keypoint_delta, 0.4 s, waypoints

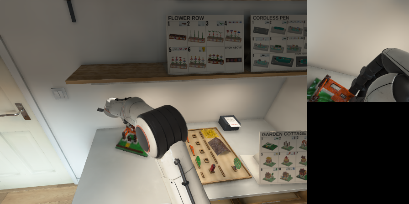R -151 641 710, 5 100 7, 35 -8 93, 0, tips 21 57 176, 33 76 177, 8 75 178, -14 61 79, -31 59 72. Base. Camera 823, 0 54 84, 100 0 0

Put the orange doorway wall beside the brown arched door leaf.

R478514505498501502497501502t504529488i498487495m499486492r500500499l501500501 B500500500
